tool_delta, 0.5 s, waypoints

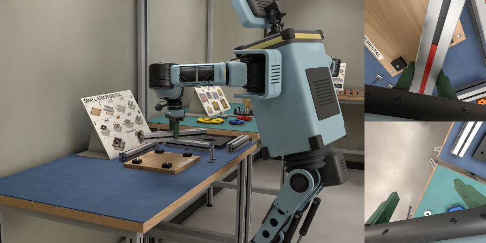R 453 312 2391, 0 100 0, -98 0 -18, 110. L -33 422 2020, 0 100 0, -39 0 92, 40. Base. Camera 525, 0 17 98, 100 -1 0

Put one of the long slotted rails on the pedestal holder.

R500500500 L591468502500500436490 B500500500
